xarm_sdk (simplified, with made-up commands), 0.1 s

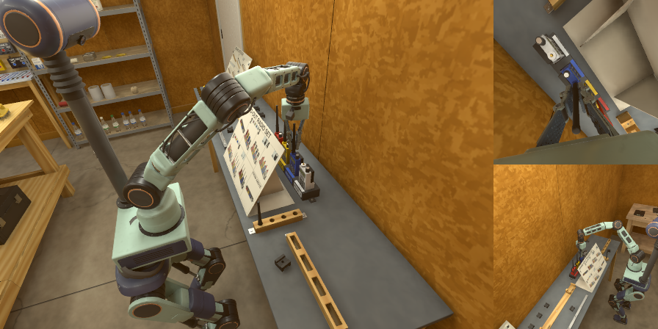R 570 135 1017, 0 1 -100, -92 39 1, 13. Base. Camera 183 -639 1590, 19 77 -61, 95 -30 -9
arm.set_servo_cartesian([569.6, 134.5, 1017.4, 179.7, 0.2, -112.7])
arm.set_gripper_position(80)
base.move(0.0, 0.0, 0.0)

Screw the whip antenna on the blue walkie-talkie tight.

arm.set_servo_cartesian([568.8, 135.8, 1016.4, 179.6, 0.3, -112.6])
arm.set_gripper_position(161)
